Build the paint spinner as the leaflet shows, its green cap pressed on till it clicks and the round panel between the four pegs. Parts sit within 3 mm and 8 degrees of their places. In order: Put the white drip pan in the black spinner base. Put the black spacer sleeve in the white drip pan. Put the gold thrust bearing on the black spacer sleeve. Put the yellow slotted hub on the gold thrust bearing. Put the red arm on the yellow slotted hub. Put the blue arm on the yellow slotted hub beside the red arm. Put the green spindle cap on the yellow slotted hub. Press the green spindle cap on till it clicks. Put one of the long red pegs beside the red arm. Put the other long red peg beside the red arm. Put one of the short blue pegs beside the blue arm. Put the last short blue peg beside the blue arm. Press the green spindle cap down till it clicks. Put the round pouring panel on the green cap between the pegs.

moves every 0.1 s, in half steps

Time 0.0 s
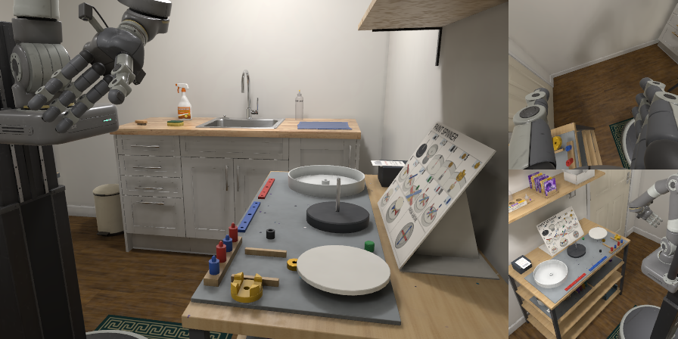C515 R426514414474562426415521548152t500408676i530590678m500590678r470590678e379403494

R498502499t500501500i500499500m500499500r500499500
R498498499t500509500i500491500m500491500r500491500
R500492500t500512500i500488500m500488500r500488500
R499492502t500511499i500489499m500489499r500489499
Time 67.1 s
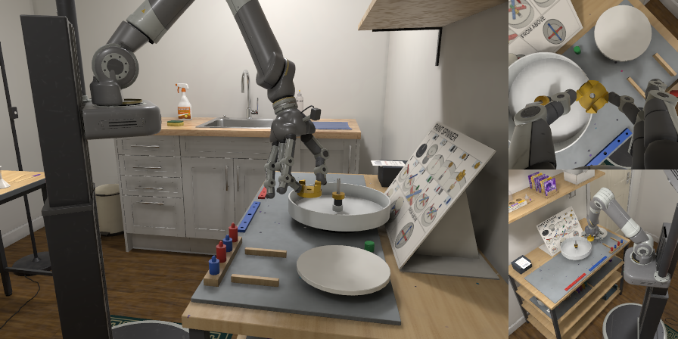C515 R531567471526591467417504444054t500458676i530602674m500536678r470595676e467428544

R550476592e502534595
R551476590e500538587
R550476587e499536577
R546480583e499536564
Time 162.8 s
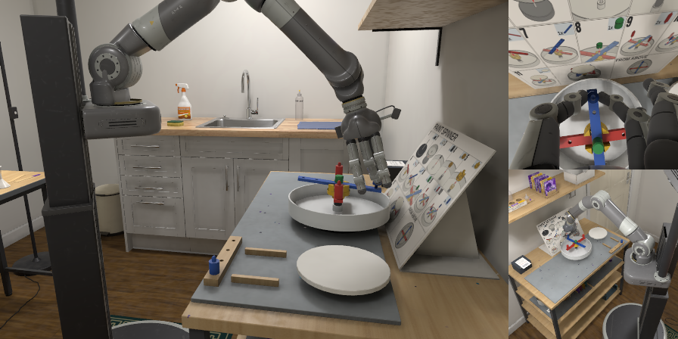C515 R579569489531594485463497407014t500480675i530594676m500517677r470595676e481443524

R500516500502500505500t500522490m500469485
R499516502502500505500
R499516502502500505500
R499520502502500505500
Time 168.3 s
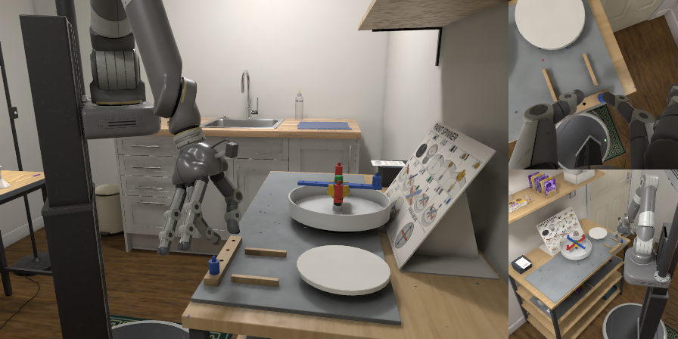C515 R483578425533591476441500419032t500471676i530624657m500527678r470624657e424425469

R457540474
R484534491
R496518500
hold
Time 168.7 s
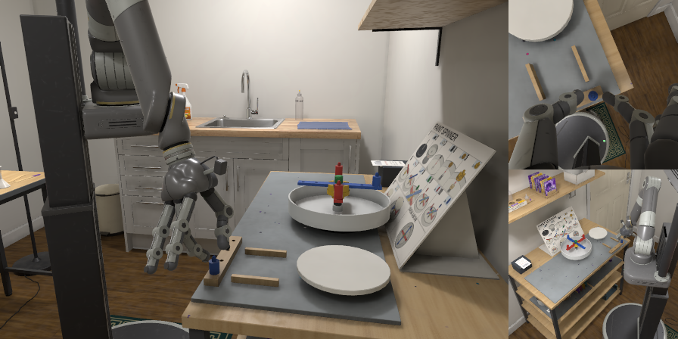C515 R478585421533591476440500420032t500471676i530624657m500527678r470624657e421430462

hold
hold
R497510501e523512496
R496520500e526518489
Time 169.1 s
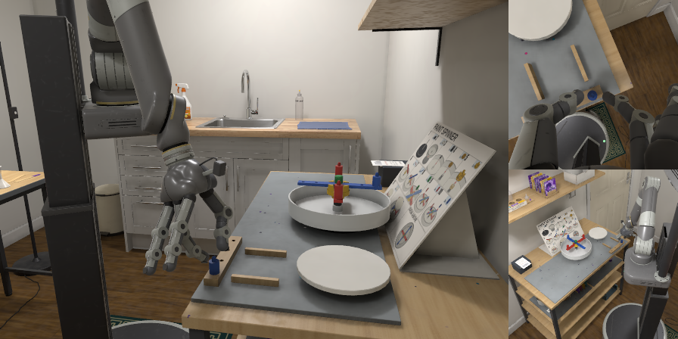C515 R477586421533591476440500420032t500471676i530624657m500527678r470624657e423430462

R496530503e524526481
R495534502e522532478
R496528503e517526482
R496518503e513520489
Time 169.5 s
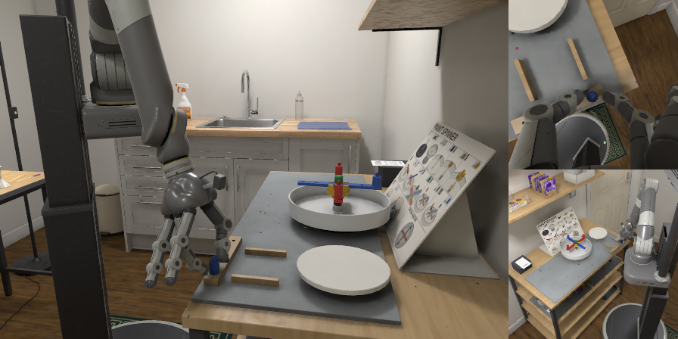C515 R477592421533591476440500420032t500471676i530624657m500527678r470624657e425435458

Re510512494
Re509508496
Rt500504500m500495499e507506495
Rm500494499
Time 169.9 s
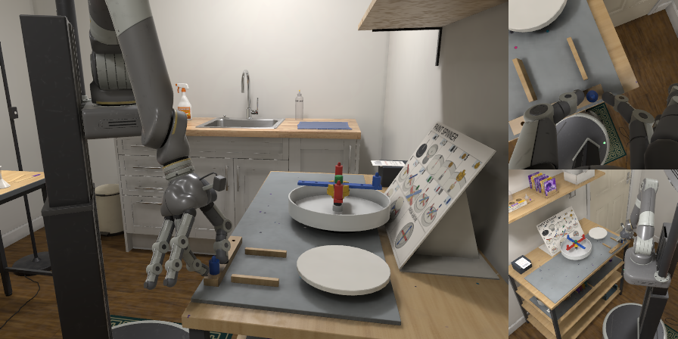C515 R477592421533591476440500420029t500473676i530624657m500525678r470624657e426435458

Rt500504500m500495500
Rt500504500m500496500
Rt500504500m500496500
Rt500504500m500495500
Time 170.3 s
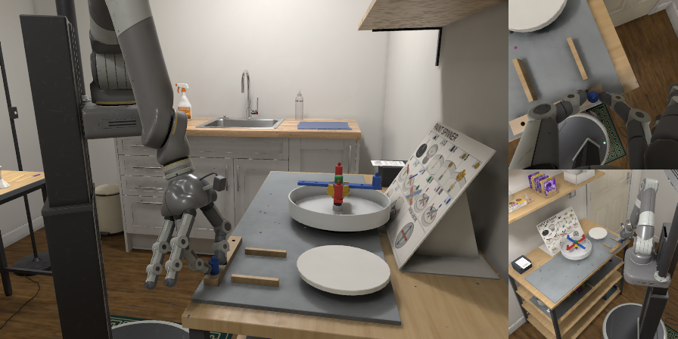C515 R477592421533591476440500420020t500477676i530624657m500520678r470624657e426435458

Rt500504500m500496500
Rt500503499i500500501m500494498
Rt500511495i500495504m500482492r500495505
Rt500519491i500493506m500470485r500493506
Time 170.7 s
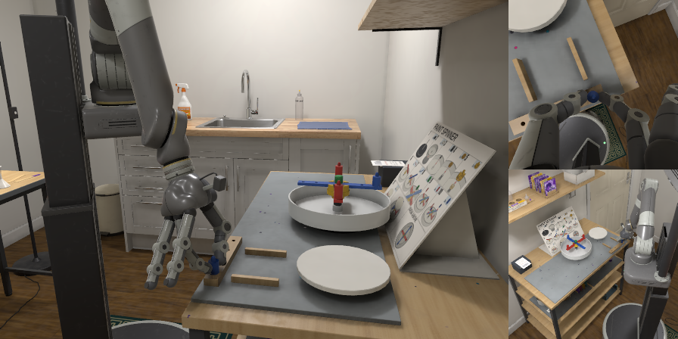C515 R477592421533591476440500420015t500479675i530621660m500518677r470622659e426435458

Rt500521491i500490509m500468484r500493506
Rt500521491i500493505r500492506
Ri500495504m500468484r500492506
Ri500494504r500492506
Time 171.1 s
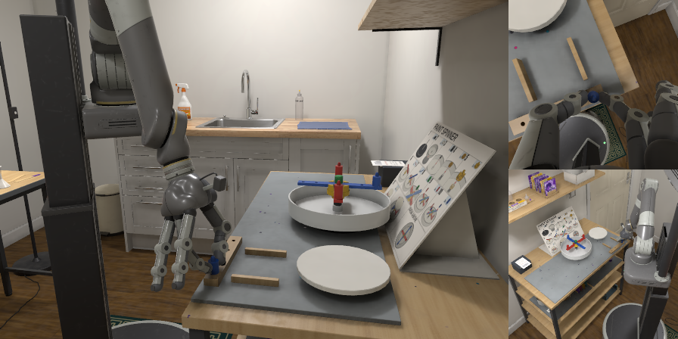C515 R477592421533591476440500420014t500480675i530611668m500517677r470613667e426435458

Ri500493504r500492505
R497498501i500495503r500493505
R497488501i500495503r500495503
R499476506i500495503r500496502
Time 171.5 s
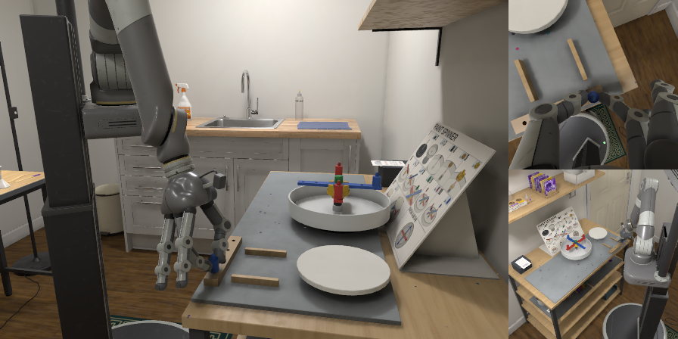C515 R477591421533591476440500420014t500480675i530604672m500517677r470605672e425435459

R512466527i500496502r500499500
R527462550499498502500r500498501
R538466567499496502500i500498501r500496502
R545474580500494500500i500497501
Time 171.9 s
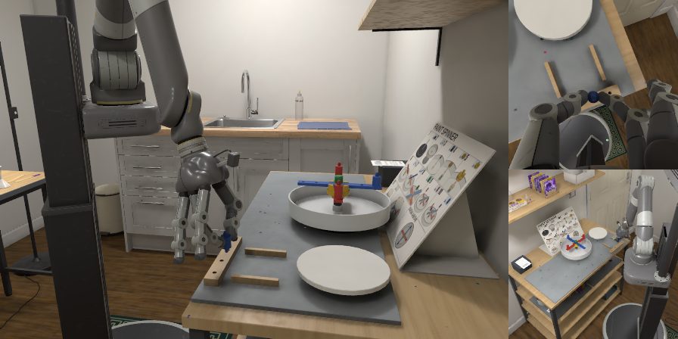C515 R484583433533591476442500419014t500480675i530600674m500517677r470601674e430427468

R547476585500494500500
R547476583500496500500r500497501
R549478584500494500500i500497501
R547478585500494500500i500497501r500497501
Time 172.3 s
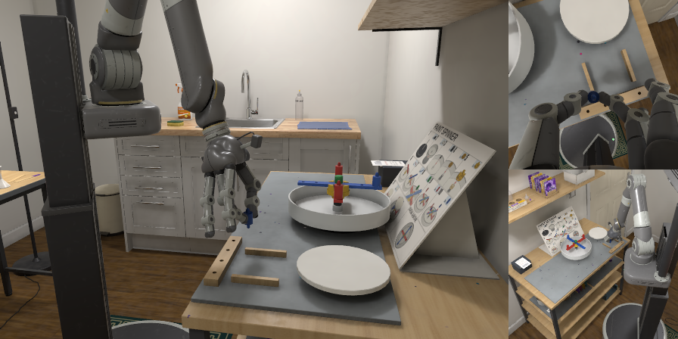C515 R496578452534591477445499416014t500480675i530596676m500517677r470597675e440421483

R545476584501494498500t500520492r500497501
R547478585
R547478583500494500500
R547478583500494500500
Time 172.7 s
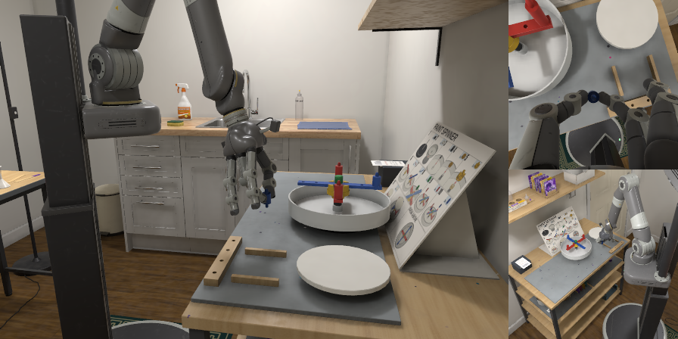C515 R507572470535591479449500414014t500480675i530595676m500517677r470595676e447417499

R543478579500494500500
R540480572
R539482570500496500500
R538482567500494500500
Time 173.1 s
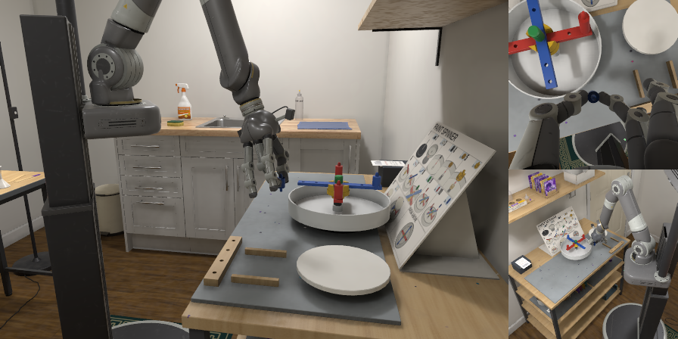C515 R516568486535591480451500413014t500480675i530595676m500517677r470595676e451415516

R537482566
R535482565500496500500
R535482565500494500500
R527486554
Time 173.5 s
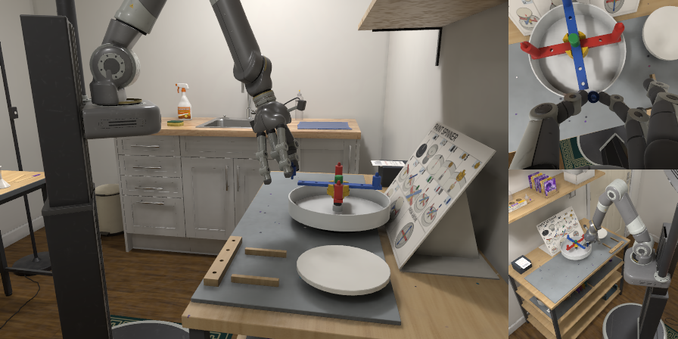C515 R524564500536592482454500411014t500480675i530595676m500517677r470595676e451415532

R518490537
R507496520
hold
hold
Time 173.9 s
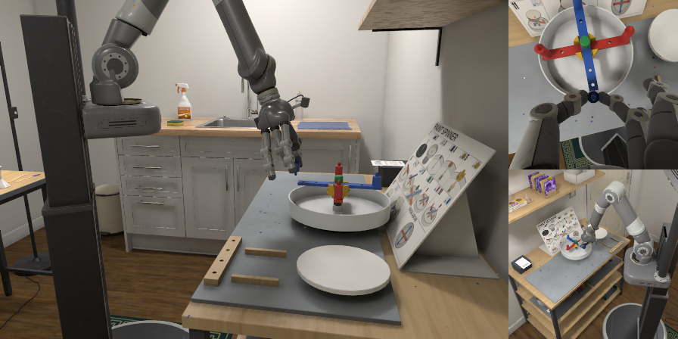C515 R526563503536592482454500411014t500480675i530595676m500517677r470595676e452416539

hold
hold
hold
hold
R496500503
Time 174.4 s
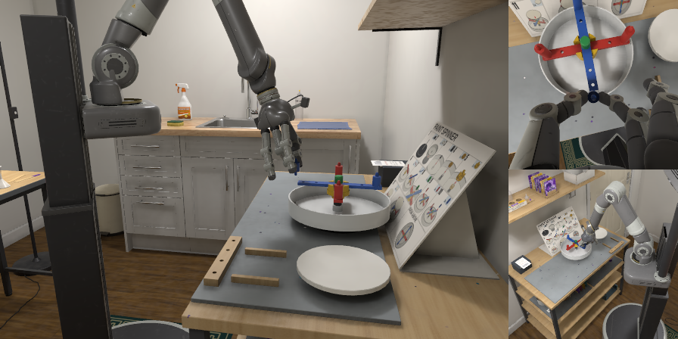C515 R526563503536591482454500411014t500480675i530595676m500517677r470595676e452416538

hold
hold
R504504500498500499500
R511506497
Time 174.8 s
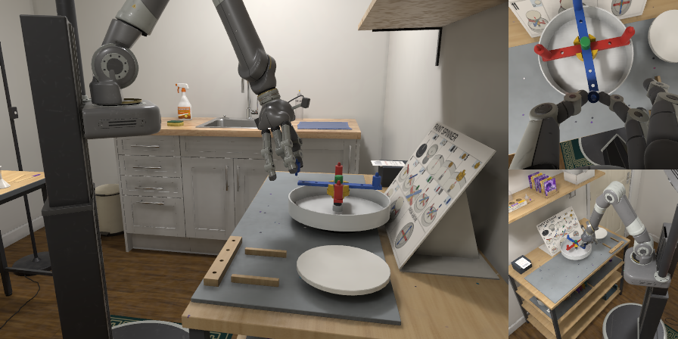C515 R527563503536591481454500411014t500480675i530595676m500517677r470595676e452416539

R518510492497500498500
R521514491496500500500
R515514494
R504510500498500499500
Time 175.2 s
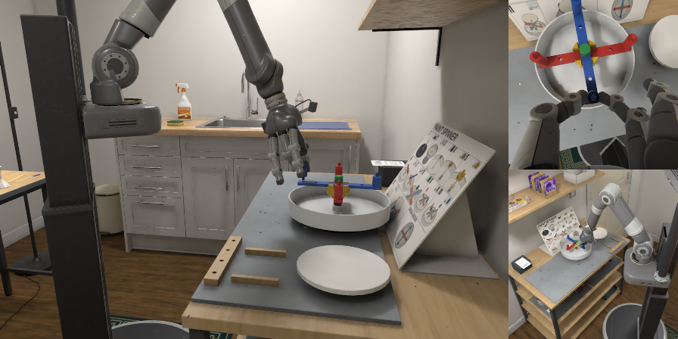C515 R531566501536591479454498411014t500480675i530595676m500517677r470595676e457419540

hold
hold
R497504501
R497508501
